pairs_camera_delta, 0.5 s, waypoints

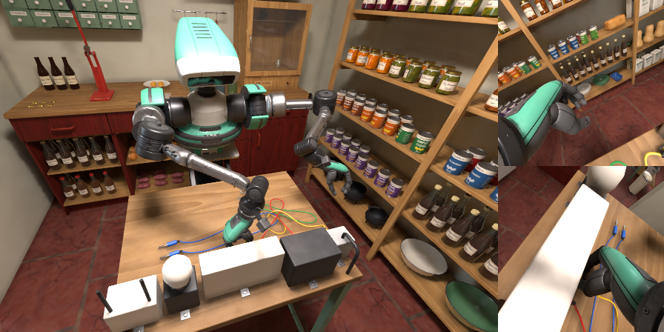R -13 258 695, 30 78 55, -93 36 -1, 6, tips 13 38 124, 18 59 125, 6 57 125, -10 42 56, -22 41 51. L 335 92 850, 20 92 35, -96 25 -12, 23, tips 15 -27 125, 24 -66 126, 6 -66 125, -10 -40 66, -21 -39 59. Base. Camera 658, 5 -81 -58

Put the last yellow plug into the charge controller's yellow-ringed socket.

R: position x=+4 y=+5 z=-9 rotation rx=-0.4 ry=+0.3 rz=-0.3 grip=-6 thumb thumb_x=+7 thumb_y=+38 thumb_z=-21 index index_x=+2 index_y=-22 index_z=-9 middle middle_x=-2 middle_y=-20 middle_z=-11 ring ring_x=+0 ring_y=+0 ring_z=+0 little little_x=+0 little_y=+0 little_z=+0 | L: position x=+1 y=+1 z=+0 rotation rx=+0.1 ry=+0.0 rz=+0.0 grip=-1 thumb thumb_x=+0 thumb_y=+0 thumb_z=+0 index index_x=+0 index_y=+0 index_z=+0 middle middle_x=+0 middle_y=+0 middle_z=+0 little little_x=+1 little_y=+0 little_z=+0 | base forward=+0 left=+0 turn_left=+0.0
